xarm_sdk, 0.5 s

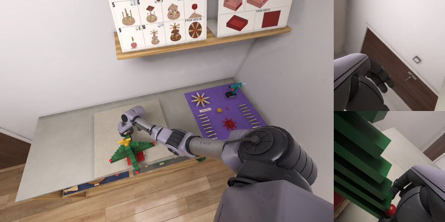R 598 -232 99, 0 0 -100, 65 76 0, 13, tips 14 25 124, 22 61 125, 5 45 62, -12 43 56, -28 40 51. L 477 294 395, 68 8 -72, -73 12 -67, 42, tips 15 -18 124, 23 -76 125, 5 -75 125, -13 -76 122, -34 -76 109. Base. Head -60 58. Camera 194 -60 944, 27 -47 -84, -87 -50 0
right.set_servo_cartesian([597.8, -232.0, 99.2, 180.0, 0.1, 139.7])
right.set_gripper_position(118)
right.move_thumb(14.1, 24.8, 124.4)
right.move_index(21.7, 60.9, 124.8)
right.move_middle(5.0, 45.2, 62.4)
right.move_ring(-11.8, 42.8, 55.6)
right.move_little(-27.8, 40.2, 51.1)
left.set_servo_cartesian([477.2, 294.5, 394.7, -137.0, 8.2, -92.0])
left.set_gripper_position(375)
left.move_thumb(15.2, -18.1, 124.2)
left.move_index(23.1, -75.6, 125.2)
left.move_middle(5.0, -75.3, 125.1)
left.move_ring(-13.4, -76.3, 121.8)
left.move_little(-34.2, -76.5, 109.4)
base.move(0.0, 0.0, 0.0)
head.move(-60.2, 57.6)

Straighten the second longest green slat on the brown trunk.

right.set_servo_cartesian([597.8, -232.5, 99.4, 179.9, 0.2, 138.6])
right.set_gripper_position(127)
right.move_thumb(14.0, 24.2, 124.5)
right.move_index(21.8, 63.1, 125.1)
right.move_middle(5.0, 45.2, 62.1)
right.move_ring(-11.8, 42.8, 55.3)
right.move_little(-27.5, 40.3, 51.4)
left.set_servo_cartesian([477.7, 294.9, 394.9, -137.0, 8.3, -92.0])
left.set_gripper_position(374)
left.move_thumb(15.3, -18.0, 124.2)
left.move_index(22.9, -75.2, 125.2)
left.move_middle(5.0, -74.8, 125.3)
left.move_ring(-13.7, -76.0, 121.7)
left.move_little(-34.4, -76.3, 109.5)
base.move(-0.2, 0.1, 0.0)
